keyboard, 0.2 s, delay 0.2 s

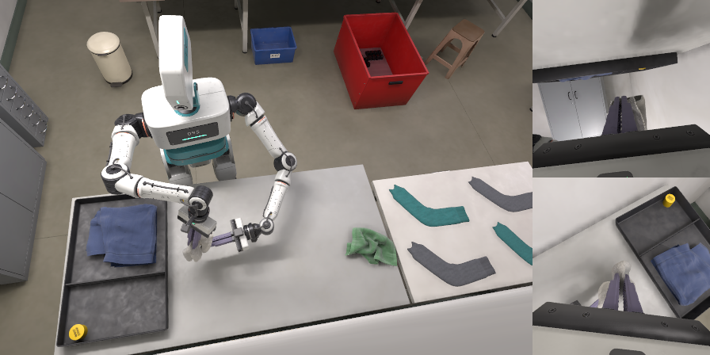R -194 1168 310, -19 93 -32, -85 0 53, 9. L -160 1300 343, -95 10 -28, 28 0 -96, 4. Base. Camera 1429, 6 89 45, 100 -7 0

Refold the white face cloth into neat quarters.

R> a1 f4 w1 k1 q3 l1 x4 L> d13 r9 w4 i1 l3 x2
